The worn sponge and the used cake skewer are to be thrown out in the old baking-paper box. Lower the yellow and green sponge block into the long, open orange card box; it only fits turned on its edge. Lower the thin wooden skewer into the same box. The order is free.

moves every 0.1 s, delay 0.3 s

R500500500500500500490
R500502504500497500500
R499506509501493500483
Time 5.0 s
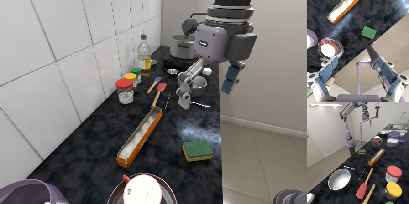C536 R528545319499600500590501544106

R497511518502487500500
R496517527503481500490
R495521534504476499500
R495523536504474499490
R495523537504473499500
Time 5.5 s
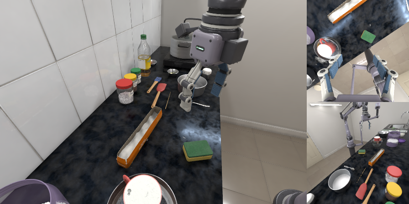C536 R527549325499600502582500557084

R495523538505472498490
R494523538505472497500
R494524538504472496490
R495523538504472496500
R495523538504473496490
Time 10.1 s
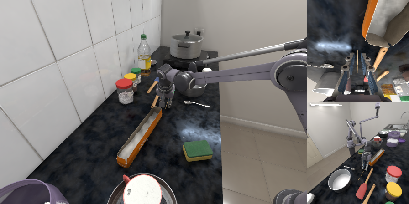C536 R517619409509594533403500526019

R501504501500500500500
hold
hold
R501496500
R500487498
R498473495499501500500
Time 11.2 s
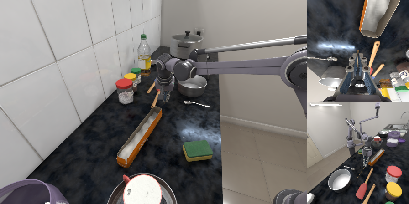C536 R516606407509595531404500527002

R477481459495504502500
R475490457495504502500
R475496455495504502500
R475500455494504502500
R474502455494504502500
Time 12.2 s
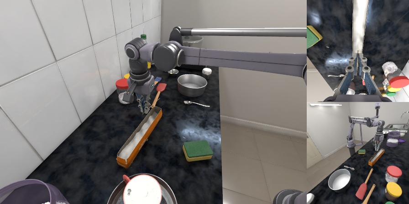C536 R491590363505599512409500542002

R496505492
R499502498
hold
hold
R501506500
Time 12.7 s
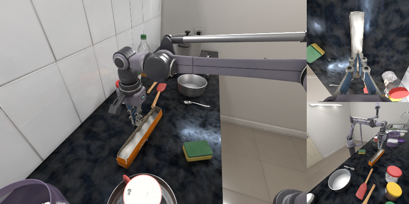C536 R484593353504600507411500545002

R503514501
R505522505499499500500
R507527510
R506523510
R504516508
R502510504
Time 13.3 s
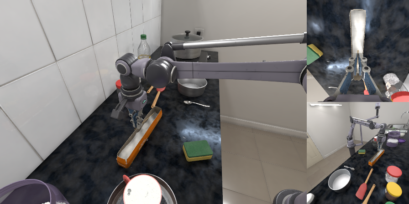C536 R486599353503600507410500544002

R501506502
R500503500
R500501500500500500510
R500500500500500500504
hold
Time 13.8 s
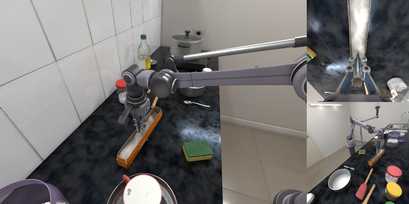C536 R488608357503600506410500544002

hold
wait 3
R502493498
R507485496501500500500
R516477491503498499500
R525474486506495498500
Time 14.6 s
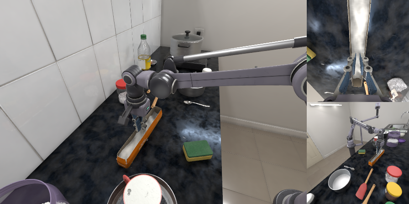C536 R488608357504600506410500544010

R535478480510491497500
R542486477513488496540
R544495476515488496540
R544500475515488497540
R544503475515487497540
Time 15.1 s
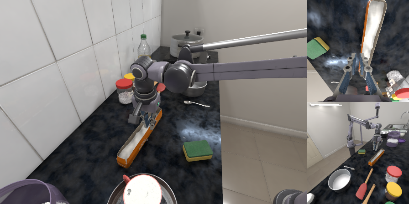C536 R499596350505599516407499537010

R545506476515487497540
R544510477515487497540
R542515478514487498532
R537522482513488499500
R530526487512489499500
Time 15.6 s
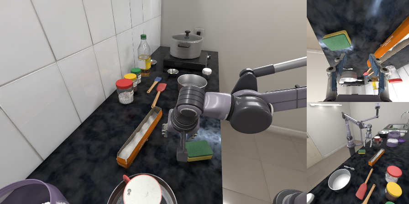C536 R523596337503589545401497512074

R519523493510492499500
R510518498506495499500
R503510500
hold
R500500500500500500500
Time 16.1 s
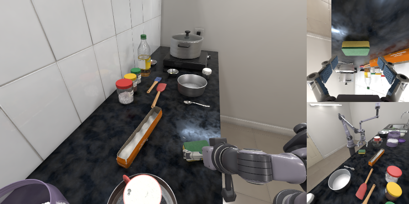C536 R541608328493575565400499490106

hold
hold
R499505503
R500511506
R500515509499500500500
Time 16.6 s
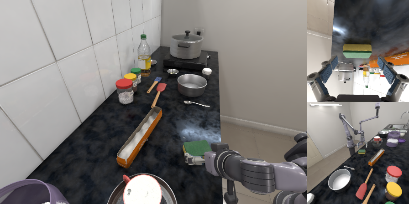C536 R542610328492574567401500488106

R500517511
R499515510
R499511507
R500505504
R500501501
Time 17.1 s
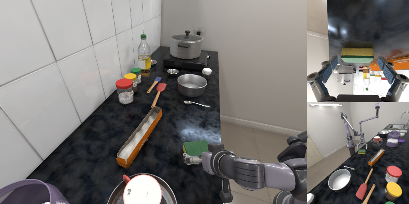C536 R542616332492574566401500488106

hold
R500500500500500500479
hold
hold
hold
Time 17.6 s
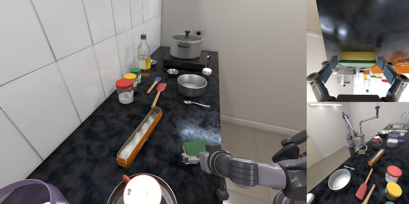C536 R542619334492574566401500488106

hold
hold
R498492500
R496482500499501501500
R494473501497505506500
R491467502495509513500
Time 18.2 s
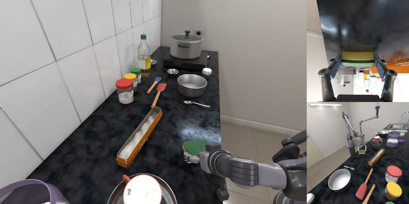C536 R542619334492574566401500488085

R489469501492512518500
R487473501491515521500
R484477502490517522500
R482480502489517521500
R479483502489517521500
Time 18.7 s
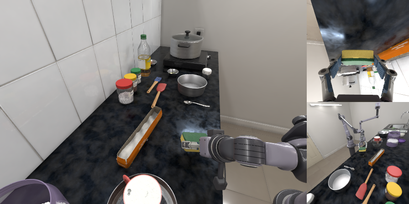C536 R538605334487578561402482501085

R476485502489517521500
R475488502488517520500
R474491503488518519500
R473494503487518519500
R472496503487517519500
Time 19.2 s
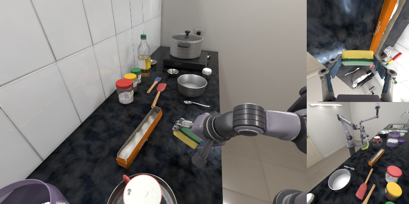C536 R527594335473582551422450538085

R472498502486517519500
R472500502486518518500
R472500503486518518500
R472500503485517518500
R472501503484517518500
